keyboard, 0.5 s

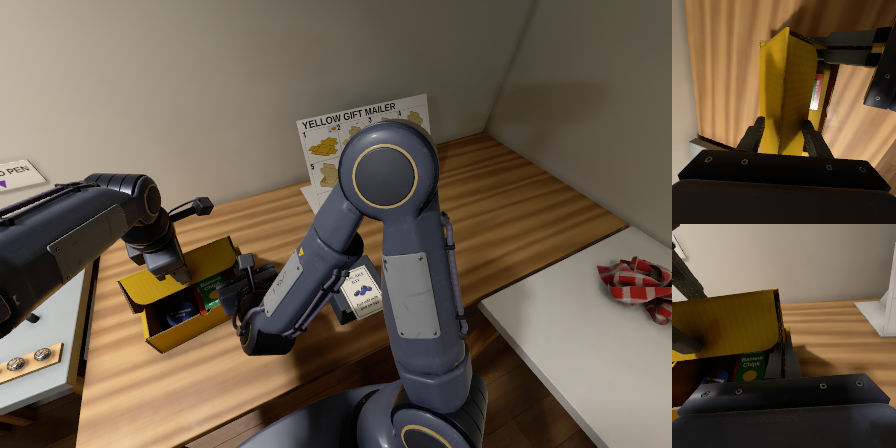R -208 519 362, -47 36 81, 87 2 49, 2. L -309 471 329, -12 97 21, 51 24 -83, 54. Base. Camera 634, 0 73 68, 100 0 0

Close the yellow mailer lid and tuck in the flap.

R> x2 L> a1 r1 w2 i5 j3 x35
